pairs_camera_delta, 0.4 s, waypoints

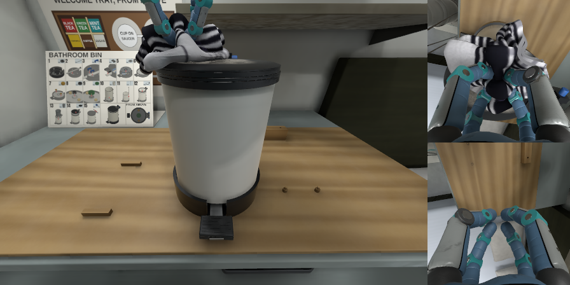R 267 -233 160, -1 73 69, 77 -43 47, 13, tips 0 -13 123, 13 0 123, 0 13 123, -13 0 123. L -45 -141 203, 0 85 53, -86 -27 43, 8, tips 0 11 121, 13 0 120, 0 -11 121, -15 0 121. Base. Head 0 32. Camera 272, 0 -85 -52

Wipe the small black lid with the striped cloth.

R: position x=+0 y=+0 z=+0 grip=+1 thumb thumb_x=+0 thumb_y=-1 thumb_z=+0 index index_x=+0 index_y=+0 index_z=+0 middle middle_x=+0 middle_y=+0 middle_z=+0 ring ring_x=+0 ring_y=+0 ring_z=+0 | L: position x=+0 y=+4 z=+3 rotation rx=+0.0 ry=+0.3 rz=+0.2 grip=-8 thumb thumb_x=+0 thumb_y=-30 thumb_z=-26 index index_x=-38 index_y=+0 index_z=-37 middle middle_x=+0 middle_y=+38 middle_z=-39 ring ring_x=+38 ring_y=+0 ring_z=-38
